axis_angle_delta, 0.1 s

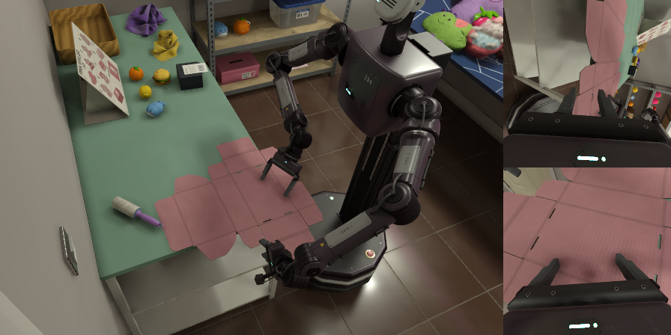R 407 -7 798, 59 28 -76, 42 -91 0, 108. L 571 253 836, 5 -83 -55, 0 -56 83, 40. Base. Camera 925 847 2015, -29 -60 -75, -92 39 4

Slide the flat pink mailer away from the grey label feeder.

right position: 0.1 -0.3 -0.2; rotation: -0.17 0.64 0.75 0.7; gripper: 10.8
left position: 0.0 0.0 0.0; rotation: 0.79 0.60 -0.12 0.1
base: 0.0 0.0 0.0
